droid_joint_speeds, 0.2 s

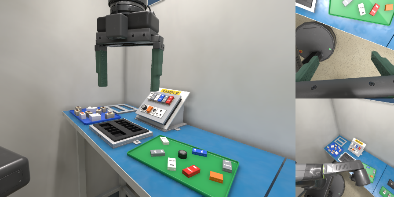R joints 63 22 85 0 73 -63, 201 -426 225, 0 0 -100, 0 -100 0, 110. Torso joints 453. Camera -59 -587 248, 90 40 -17, 41 -91 4

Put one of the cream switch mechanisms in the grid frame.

[0.00, 0.00, -0.01, 0.00, 0.01, 0.00, 0.00, 0.000]
